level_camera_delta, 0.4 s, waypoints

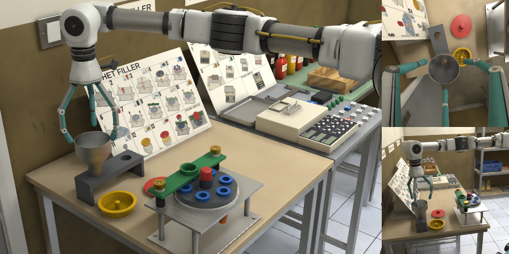R -261 580 1149, 1 100 0, 11 0 -99, 108, tips 0 -60 200, 52 30 200, -53 30 200. Base. Camera 776, 0 44 90, 100 1 0

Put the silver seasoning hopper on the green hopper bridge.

R499511501500500501501t500500500i500500500m500500500 B500500500
